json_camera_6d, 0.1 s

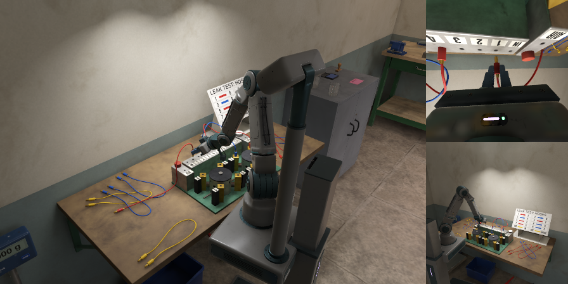R -91 46 1722, -68 31 66, -50 46 -74, 12. Base. Camera 1094, 1 -86 -52
{"arm": {"position": [-0.091, 0.046, 1.722], "rotation": [0.531, 0.833, 0.156, -0.499, 0.457, -0.737], "gripper": 0.012}, "base": [0.000, 0.000, 0.000]}

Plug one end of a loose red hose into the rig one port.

{"arm": {"position": [-0.090, 0.047, 1.721], "rotation": [0.529, 0.834, 0.158, -0.498, 0.456, -0.738], "gripper": 0.001}, "base": [0.000, 0.000, 0.000]}
